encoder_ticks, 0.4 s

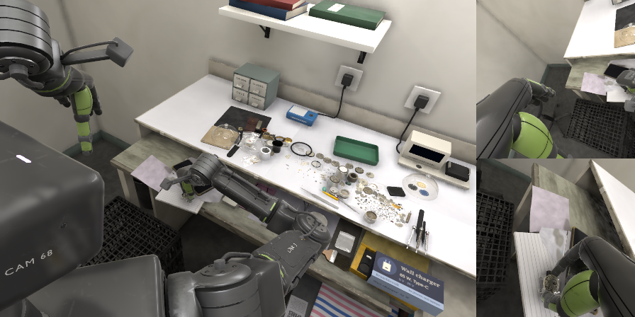R joints 43 50 -47 110 46 -71 31, 503 -210 837, -1 1 -100, 96 29 -1, 12, tips 15 27 124, 15 65 125, 7 44 69, -10 41 62, -22 40 56. L joints 137 12 -82 97 -79 99 -93, 359 -40 1223, 0 0 -100, -100 0 0, 96, tips 15 12 123, 21 -106 124, 4 -106 125, -13 -107 122, -28 -104 102. Torso joints 369. Camera -110 -171 1544, 71 -23 -67, -25 -97 7
2537,2612,1515,3305,2574,1242,2402,12,15,27,124,15,65,125,7,44,69,-10,41,62,-22,40,56,3608,2182,1114,3152,1150,3169,988,96,15,12,123,21,-106,124,4,-106,125,-13,-107,122,-28,-104,102,369

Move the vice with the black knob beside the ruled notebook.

2535,2608,1511,3298,2569,1243,2399,0,16,30,124,16,62,125,7,44,69,-10,41,62,-21,40,56,3607,2182,1113,3151,1149,3169,987,96,15,12,123,21,-106,124,4,-106,125,-13,-107,122,-28,-104,102,369
